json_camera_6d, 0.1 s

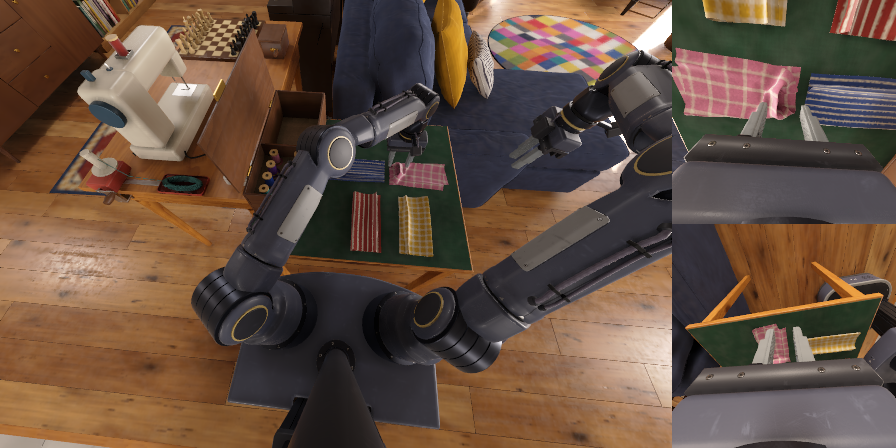R 492 -176 608, -20 39 90, -17 89 -43, 26. L 215 -211 768, 1 43 90, -100 -7 4, 48. Base. Head 6 64. Camera 656, 0 -43 -90
{"right": {"position": [0.492, -0.176, 0.608], "rotation": [0.964, 0.242, 0.111, -0.173, 0.887, -0.427], "gripper": 0.026}, "left": {"position": [0.215, -0.211, 0.768], "rotation": [-0.084, 0.900, -0.428, -0.996, -0.072, 0.044], "gripper": 0.048}, "base": [0.000, 0.000, 0.000], "head": [0.101, 1.122]}

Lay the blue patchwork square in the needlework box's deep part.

{"right": {"position": [0.492, -0.176, 0.608], "rotation": [0.964, 0.242, 0.111, -0.173, 0.887, -0.427], "gripper": 0.026}, "left": {"position": [0.183, -0.214, 0.767], "rotation": [-0.086, 0.899, -0.430, -0.996, -0.080, 0.031], "gripper": 0.047}, "base": [0.000, 0.000, 0.000], "head": [0.101, 1.122]}
